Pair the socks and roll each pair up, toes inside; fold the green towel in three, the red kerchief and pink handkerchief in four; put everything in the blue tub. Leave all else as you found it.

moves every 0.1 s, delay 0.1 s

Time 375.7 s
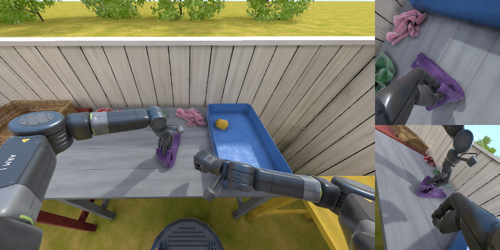C546 R513628311484597518437476574000t514540623i521549625m505549624r487551622l472553609e614593271 L474635336482586452469449420003t515463626i521445626m504446627r487452622l472451609e409560301 E500543

L504506511495491502500
L503504508497493501500
hold
L500500501499499500500
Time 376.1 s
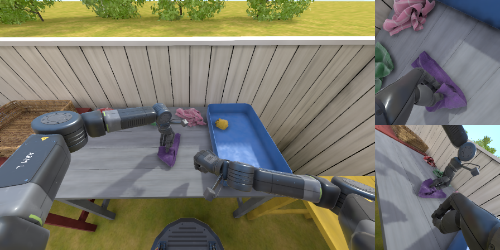C546 R513628311484597518437476574000t514540623i521549625m505549624r487551622l472553609e614593271 L476637341487581443482442421003t515463626i521445626m504446627r487452622l472451609e416562303 E500543

hold
hold
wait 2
L499499499
L498499498
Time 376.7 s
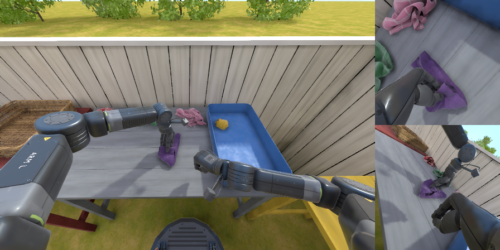C546 R513628311484597518437476574000t514540623i521549625m505549624r487551622l472553609e614593271 L476637341487581442482441421003t514463626i521445626m504446627r487452622l472451609e416562304 E500543

Ri501502500
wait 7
Ri500502500
L500499500501499500500
L501500502502499500500
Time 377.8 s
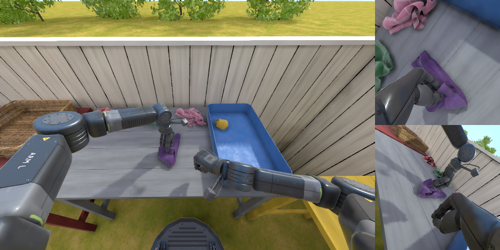C546 R513628311484597518437476574000t514540623i522548625m505549624r487551622l472553609e614593271 L475637341487581442482441421003t514463626i521445626m504446627r487452622l472451609e416562303 E500543

L502501503503498500500
L503503505505496499500
L503503505508495499500
L502503504511497499500
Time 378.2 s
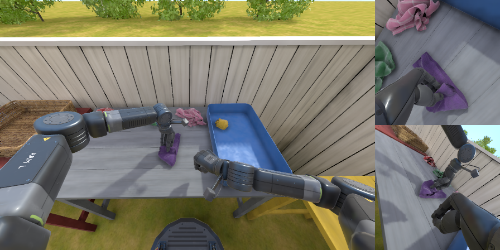C546 R513628311484597518437476574000t514540623i522548625m505549624r487551622l472553609e614593271 L477638343490583446485445418003t514463625i521445626m504446627r487452622l472451609e416563303 E500543

L502502503513498498500
L502501502513499497500e490497496
L501501500513499497500
L501500499514499498500m501514493
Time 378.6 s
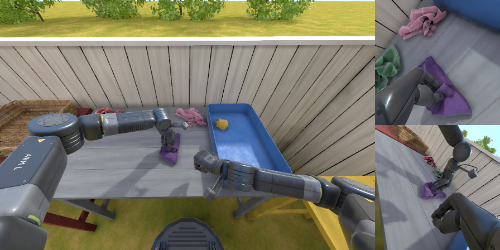C546 R513628311484597518437476574000t514540623i522548625m505549624r487551622l472553609e614593271 L478640345494591460486460410003t514463625i521445627m504446627r487452622l472451609e412562302 E500543

L500501499513499498500
L500500499510500498500
L499501499507500499500t506460480
hold
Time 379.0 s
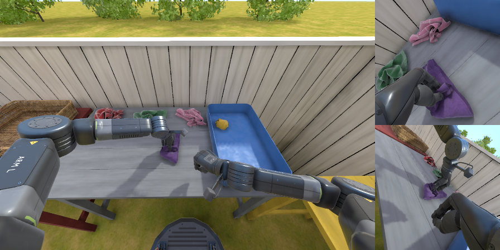C546 R513628311484597518437476574000t514540623i522548625m505549624r487551622l472553609e614593271 L478641346496597476486475404003t514462625i521444627m503445627r487452622l472451609e408563300 E500543

L500500499
hold
hold
hold
L500500500503500499500t505463481i498522490m502513493r500501500l500499500
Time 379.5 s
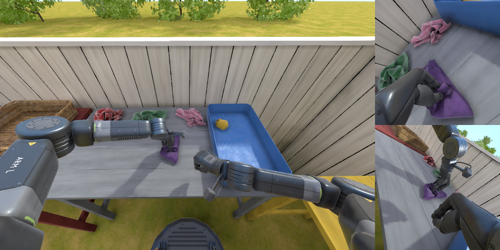C546 R513628311484597518437476574000t514540623i522548625m505549624r487551622l472553609e614593271 L478641346497598480486479403003t514462625i521444627m503445627r487452622l472451609e408563300 E500543

L500500500506501499500t503478490i499511495m501505496r500494500l499494501
L500500500508501499500t501500498i500494499m501493498r499482502l499487501
L500499501509500498500t501512500i500489499m500490498r500483499l500481500
L500499501509500498500t501514499i499489498m500489498r501488499l501484500
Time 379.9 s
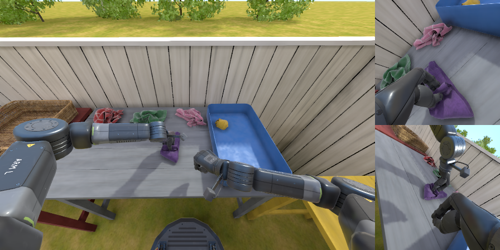C546 R513628311484597518437476574000t514540623i522548625m505549624r487551622l472553609e614593271 L478641347498599488485488402007t514462624i521440626m504440626r486441623l471442610e406564299 E500543

L500498501510500498500t501514500i499491499m500491499r501495498l501492499
L500498501509500499500t501509499i500498500m500497500l501497499e496503497
L500498501508500499500t500506500r500499500
L500498501506500499500
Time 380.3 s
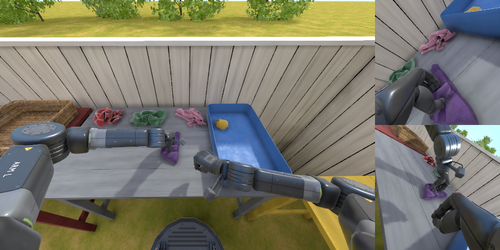C546 R513628311484597518437476574000t514540623i522548625m505549624r487551622l472553609e614593271 L478640348500600501485501401031t515476624i521431625m504431625r487432621l473431609e404566297 E500543

L500498500505500499500t500501500
L501493500504503499500
L501487499503506499500t500499501
L500481496504509499500t500498501
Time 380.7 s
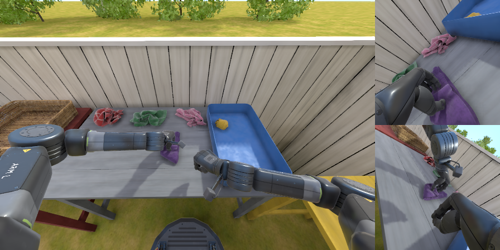C546 R513628311484597518437476574000t514540623i522548625m505549624r487551622l472553609e614593271 L479639348502600508482508402031t515478624i521432626m504432625r487432622l473430609e403567296 E500543

L500480492504509499500t500496501
L500486493503506499500e492490496
L500494496501503500500e497494499
hold
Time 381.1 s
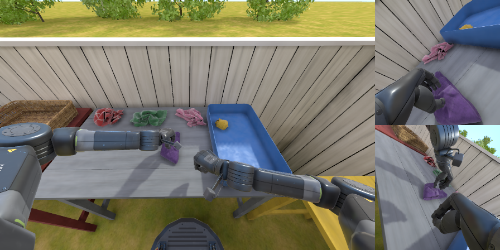C546 R513628312484597518437476574000t514540623i522548625m505549624r487551622l472553609e614593271 L479633347504599512472513405028t515475625i521432626m504432625r487432622l473430609e398564294 E500543

hold
hold
hold
L499498496501501499500t500503500i500497500m500497500r500497500l500497500
L499497492502504499500t500508500i500492500m500492500r500492500l500492500
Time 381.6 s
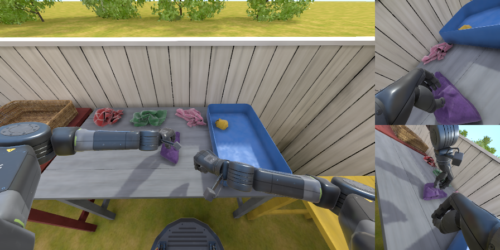C546 R513628311484597518437476574000t514540623i522548625m505549624r487551622l472553609e614593271 L479632346503599512472512405027t515474625i521432626m504432625r487432622l473430609e398563294 E500543

L497496488504507498500i500493500m500493500
L497497485505509498500
L495499484506508498500
L495501484506507498500
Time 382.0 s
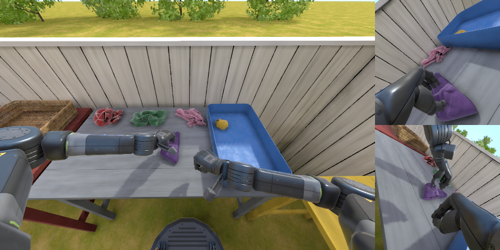C546 R513628311484597518437476574000t514540623i522548625m505549624r487551622l472553609e614593271 L478631342507598516464518408042t515481625i521425626m504425625r487425622l473422609e393564290 E500543

L494504484506504497500
L494507486505502497500
L495512488504500498500
L496514492504500498500e496513491
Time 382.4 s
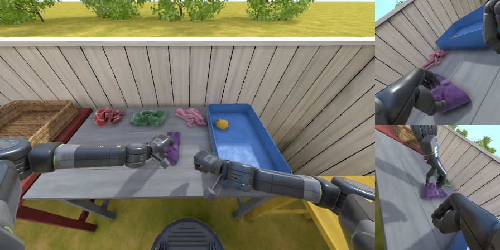C546 R513628311484597518437476574000t514540623i522549625m505549624r487551622l472553609e614593271 L476633337512596524459527413042t515482625i521425626m504425625r487424622l473422609e388568283 E500543

L498516495504500498500e499513494
L499516499
L501514502501500499500
L502508504
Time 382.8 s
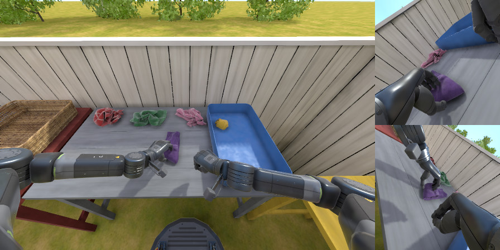C546 R513628311484597518437476574000t514540623i522549625m505549624r487551622l472553609e614593271 L475640334514595529459532414042t515482625i521425626m504425625r487424622l473422609e387573280 E500543

L502503502
L501501500
hold
hold
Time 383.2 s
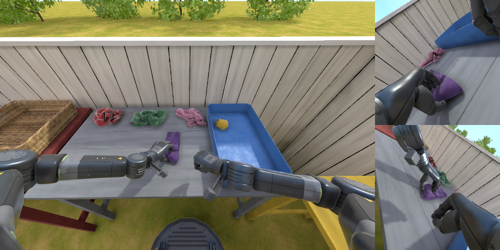C546 R513628311484597518437476574000t514540623i522549625m505549624r487551622l472553609e614593271 L476642336514595529460532414042t515482625i521425626m504425625r487424622l473422609e388575280 E500543

hold
hold
hold
L501499500
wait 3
L500500500501500500500t500493500i500506500m500505500r500505500l500506500
L500500500502500500500
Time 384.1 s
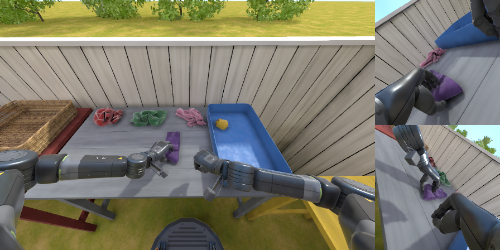C546 R513628311484597518437476574000t514540623i522549625m505549624r487551622l472553609e614593271 L476642336514595529460533415042t515482625i521425626m504425625r487424622l473422609e388575280 E500543

L500500500503500499500t500493500i500506500m500505500r500505500
L501500501503500499500t500494500i500506500m500505500r500505500l500505500
L501500501503500499500t500495500i500506500m500505500r500505500l500505500
L501500501503500499500t500495500i500506500m500505500r500505500l500505500
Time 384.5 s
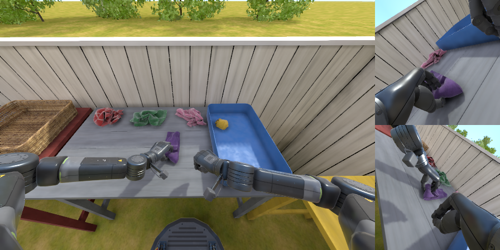C546 R513628311484597518437476574000t514540623i522549625m505549624r487551622l472553609e614593271 L476642336515593533460536416027t515473625i521433626m504431625r487431622l473430609e388577279 E500543

L501501501502500499500t500495500i500507500m500505500r500505500l500505500
L501501501502500499500t500495500i500507500m500505500r500505500l500505500
L501501501503500498500t500494499i500507499m500505500r500506500l500505500
L500500502503500498500t500494499i500508499m500505500r500506500l500505500
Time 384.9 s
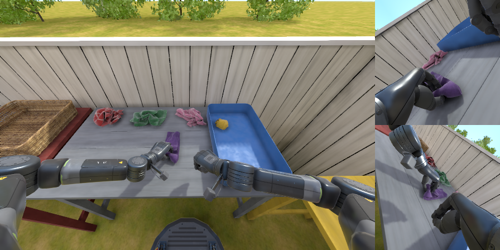C546 R513628311484597518437476574000t514540623i522549625m505549624r487551622l472553609e614593271 L477642337517592536460540417016t515469625i521439626m504437625r487437622l472436609e388578279 E500543

L500500502503500499500t500494499i500508499m500506499r500506500l500505500
L501501501503500499500m500506500r500506500l500505500
L501502501502500499500t500498500i500508499m500506500r500506499l500505500
L501501502502500499500i500503499m500506500r500507499l500505500
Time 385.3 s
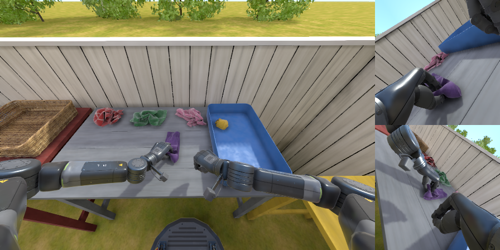C546 R513628311484597518437476574000t514540623i522549625m505549624r487551622l472553609e614593271 L477642338519590540461545419010t515467625i521444626m504442626r487443622l472442609e388581277 E500543

L501501502503500499500t500498499m500507499r500507499l500505500
L501502502503500499500m500507499l500505500
Lm500508499r501506500l500505500
L500502501500500499500t500489497i499505498m501503498r501504500
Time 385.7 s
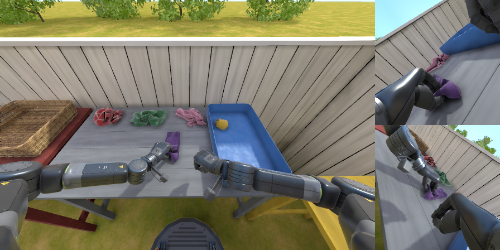C546 R513628311484597519437476574000t514540623i522549625m505549624r487551622l472553609e614593272 L477642339520588544462548421009t516470625i522445626m503446627r487449622l472448609e388582277 E500543

Ri500501500 Lt501476492i499512495m501506496
Lt503464485i498518492m501509494
Rt501504499 Lt504462482i498520491m501511494
hold
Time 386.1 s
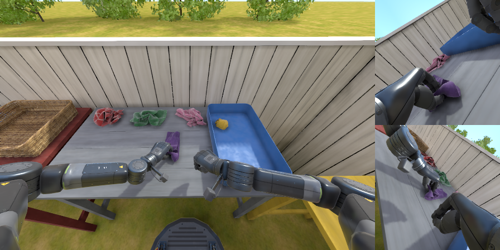C546 R513628311484597519437476574000t514540623i522548625m505549624r487551622l472553609e614593272 L477642339521587544462549421006t516467625i521446626m503446626r487451623l472451609e388583276 E500543

hold
Lt504464483m501512494
Ri500502500 Li498521491
L501502500
L501500502497499501500t504464482i498522490m502513494
R501499501 L501497504493498503500t504463482
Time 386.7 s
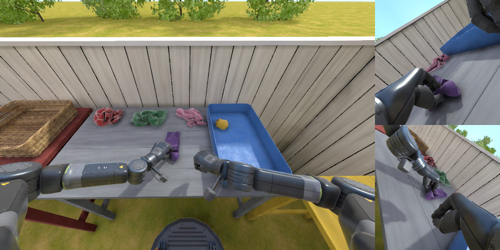C546 R513628311484597519437476574000t514540623i521548625m505550624r487551622l472553609e614593272 L477642339521587544462549421005t516465624i522445626m503446626r487451623l472451609e388583276 E500543

R502499503 L502494506489497505500
R502499505t500503499 L502491508487497506500e510475523
R502499506 L502489509486496506500
R502498507500499500500 L501488509485495506500
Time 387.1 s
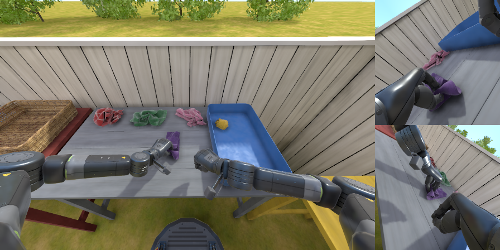C546 R513628312484597518437476574000t514540623i521548625m505550624r487551622l472553609e614593272 L478640341514594532462535414004t516465624i520445626m506446626r487451623l472451609e390576283 E500543

R503498508i501502500 L502488508485495506500
R503498509500499500500 L501487508485495506500
R503498509500498500500e504491504 L501488509485494505500
R504498510e503490504 L501489508485494505500
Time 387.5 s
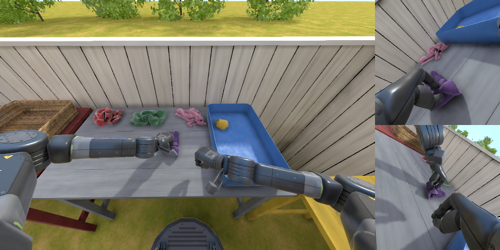C546 R514628316484597518436476573000t513540623i522548625m505550624r487551622l472553609e615591272 L478636344505599512467513407004t516465624i520445626m506446626r487451623l472451609e396566291 E500543

R503498511500499500500 L501491509485494505500
R502497512500499501500 L501493509486494505500
R502498513500498500500 L501496510486494504500i499522490e521487514
R502498513 L501498510485494503500
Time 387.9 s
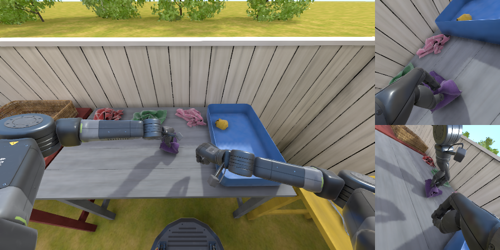C546 R515627321483597517435476572000t513540623i522548625m505550624r487551622l472553609e616588274 L478633347498600491475491404004t516465624i520445626m506446627r487451623l472451609e403558297 E500543

R502498513500499500500 L501498512485493503500
R502497514500499501500 L501499512485493503500
R502498514501498500500 L501499513486493503500
R502498514501498500500 L501500513486493502500
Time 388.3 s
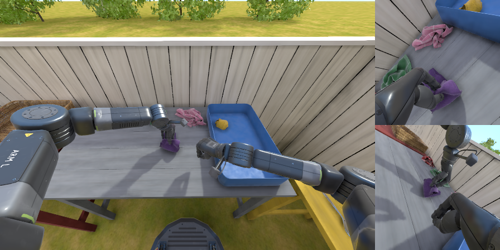C546 R516627327483597517433476571000t513540623i522548625m505550624r487551622l472553609e616585276 L478632352495595470485469406004t516465624i521446626m506446627r487451623l472451609e412556302 E500543

R501499514 L501502514488493501500
R501499515500499500500 L500504515490492501500
R500499514500499500500 L500507514492492501500
R500498513500499500500 L500508514494492501500
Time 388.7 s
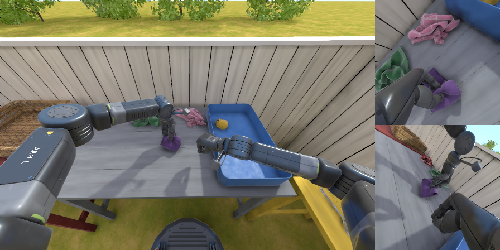C546 R517627333483597517432476569000t513540623i522548625m505550624r487551622l472553609e615584278 L478633357498588453495453412004t516465624i521446626m506446627r487451623l472451609e422558306 E500543

R500499509t501503499 L500508511495494500500
R500499506 L499505508497496500500
L499503503499498500500
hold
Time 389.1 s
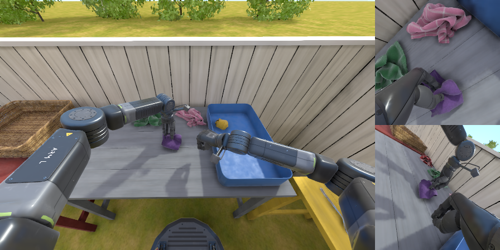C546 R517627337482597517431476568000t514540623i522548625m505550624r487551622l472553609e614583280 L479636362502584446503446416004t516465624i521446626m506446627r487451623l472451609e430562307 E500543

hold
hold
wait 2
L499498499
R498499499
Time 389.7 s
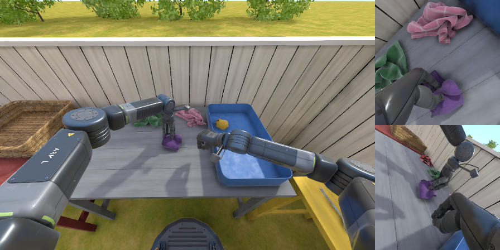C546 R517627338482597517431476568000t514540623i522548625m505550624r487551622l472553609e614583280 L479637362502584446504446416004t516465624i521446626m506446627r487451623l472451609e430562308 E500543

hold
L499499499
hold
hold
hold
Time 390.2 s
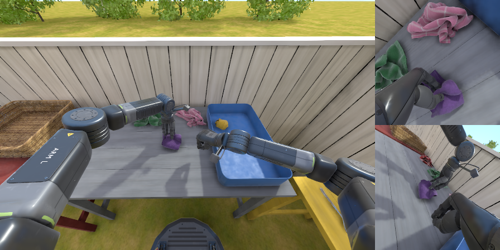C546 R517627338482597517431476568000t514540623i522549625m505550624r487551622l472553609e613583280 L479637362502584446504446416004t516465624i521446626m506446627r487451623l472451609e430562308 E500543

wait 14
Ri500502500
hold
hold
hold
L499500500501500500500
L499501503502500500500
L498503505505500500500
L498504506509500500500e493497499
L498504505512500500500e488494498
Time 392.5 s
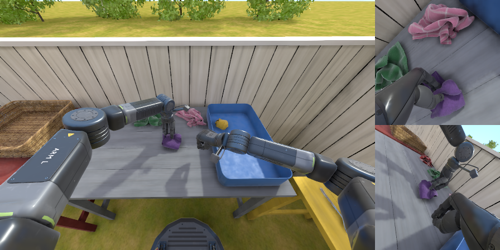C546 R517627338482597517431476568000t514540623i522549625m505550624r487551622l472553609e613583280 L478638364502586449504449414004t516465624i521446626m506446627r487451623l472451609e430562308 E500543

L499502503514500500500
R500499499 L499501501515499501500
L499500500514499500500
L499500499512500500500
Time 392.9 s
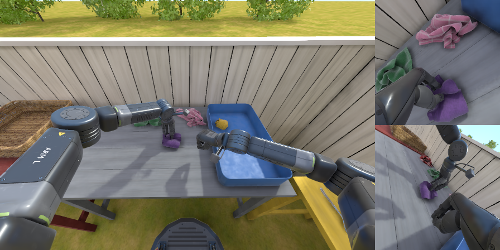C546 R517627338482597517431476568000t514540623i522549625m505550624r487551622l472553609e614583280 L478640366501594466504466406004t516464624i521446626m506446627r487451623l472451609e424560306 E500543

Rt500503499 L500500499509500500500
hold
hold
L499500499
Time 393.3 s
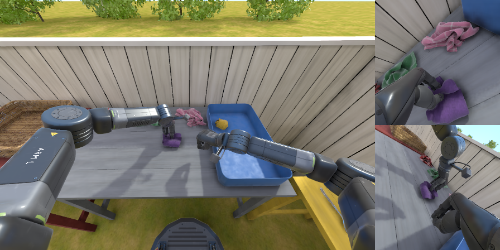C546 R517627338482597517431476568000t514540623i522549625m505550624r487551622l472553609e614583280 L478640367501598479505479402004t516464624i521445626m506445627r487451623l472451609e421559306 E500543

hold
hold
L499499499504500500500t503465483
L499499499507501501500t502475489i499514494m498507495r499496500l499495501
L499499500509501501500t500497498i500496499m498492499r500488500l498485502
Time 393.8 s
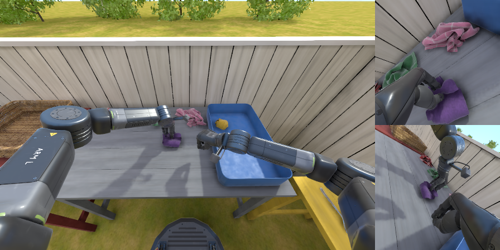C546 R517627338482597517431476568000t514540623i522549625m505550624r487551622l472553609e614583280 L478640367501598482505482402004t516464624i521445626m506445627r487451623l472451609e420559305 E500543

L500499501509500500500t499515500i500483499m498480500r499479501l499478501
L500499501510500500500t499519501i500483500m500484499r500479499l501479499
L500498501510500500500t499520501i500483499m500487498r501485499e497499499
L500498501509500500500t500515500i500493500m500496499l502493499
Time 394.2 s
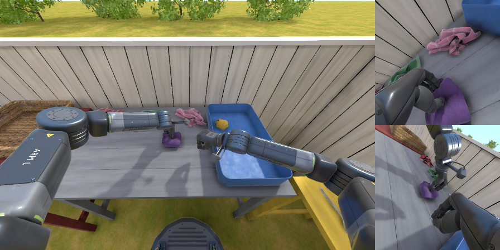C546 R517627338482597517431476568000t514540623i522549625m505550624r487551622l472553609e614583280 L478640368500600495504495400033t515476624i521430626m504428626r487429623l471428610e418559304 E500543

L500498501508500500500
L500499500506500500500t500506499
L499497500505500500500t500502500i500501500l500499500
L500492500504502500500
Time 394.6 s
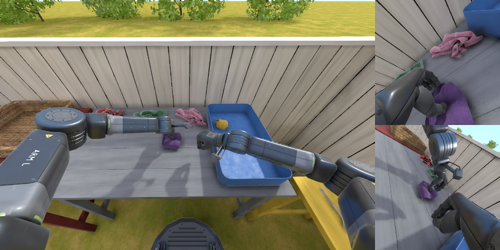C546 R517627338482597517431476568000t514540623i522549625m505550624r487551622l472553609e614583280 L478639369500600506504506400047t515487624i521425626m504425626r488425622l473424609e417560304 E500543

L500485500503504500500t501498500
L498477498503506500500t501497500
L494473495502508500500t500495501e483482494
L489477496502508500500t500495501e482482493
